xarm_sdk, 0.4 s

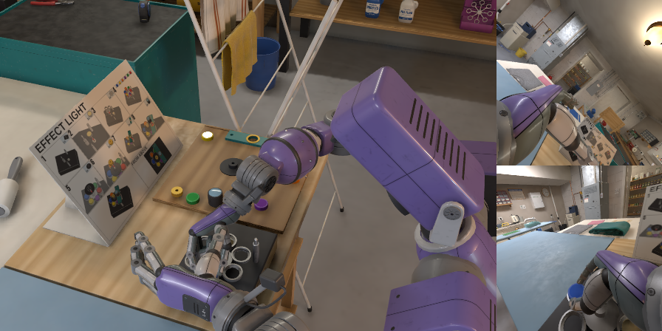R 532 73 105, -23 64 -73, 94 34 1, 17, tips 15 24 124, 15 68 125, 7 45 63, -10 42 56. L 482 253 404, 47 -88 -8, -88 -47 -4, 96, tips 15 12 123, 21 -106 124, 4 -106 125, -13 -107 122. Base. Camera 210 722 986, 26 -72 -64, -94 -33 -1
right.set_servo_cartesian([531.6, 72.6, 104.7, 179.2, -42.8, 110.5])
right.set_gripper_position(149)
right.move_thumb(15.1, 24.3, 124.2)
right.move_index(15.3, 67.7, 124.9)
right.move_middle(6.5, 44.6, 63.3)
right.move_ring(-10.1, 42.3, 56.2)
left.set_servo_cartesian([481.7, 252.9, 404.4, -156.4, -84.9, -85.5])
left.set_gripper_position(850)
left.move_thumb(15.0, 12.0, 123.1)
left.move_index(21.1, -105.6, 124.2)
left.move_middle(4.0, -106.2, 125.3)
left.move_ring(-12.6, -106.9, 121.5)
base.move(0.0, 0.0, 0.0)

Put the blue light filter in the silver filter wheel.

right.set_servo_cartesian([531.6, 72.6, 106.0, 179.3, -42.8, 110.4])
right.set_gripper_position(185)
right.move_thumb(14.7, 20.7, 124.4)
right.move_index(15.1, 71.0, 125.3)
right.move_middle(6.6, 44.6, 63.3)
right.move_ring(-10.0, 41.5, 56.7)
left.set_servo_cartesian([481.7, 252.6, 404.2, -156.2, -84.9, -85.7])
base.move(0.0, 0.1, 0.0)
